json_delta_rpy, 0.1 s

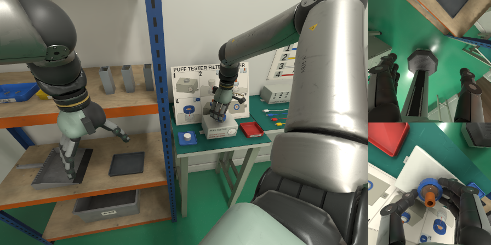R 459 -616 102, 1 0 -100, -15 99 0, 48, tips 0 -33 145, 23 26 146, 0 33 147, -23 26 145. L 477 -89 237, 0 0 -100, 0 -100 0, 126, tips 0 76 145, 23 -74 147, 0 -74 147, -23 -74 147. Base. Camera 117 -62 567, 57 -52 -63, -68 -73 0

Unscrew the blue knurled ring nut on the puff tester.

{"right": {"rotation": {"roll": 0.1, "pitch": 0.0, "yaw": 11.8}, "grip": 0.26}}
